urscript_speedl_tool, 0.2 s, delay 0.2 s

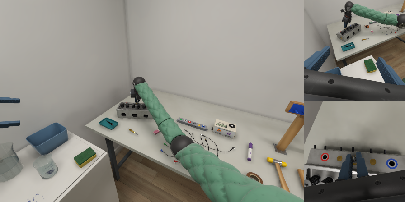R -114 549 932, -15 91 40, 98 7 19, 11. L -532 307 434, 69 39 61, 51 33 -79, 110. Camera 636, 0 51 86, 100 -1 0

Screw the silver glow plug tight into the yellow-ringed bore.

speedl(in_tool([0.001, -0.002, 0.000, -0.47, -0.01, 0.58]), a=5) # right
rq_move(255) # right
speedl(in_tool([0.001, 0.000, 0.002, 0.00, 0.00, 0.00]), a=5) # left
rq_move(0) # left
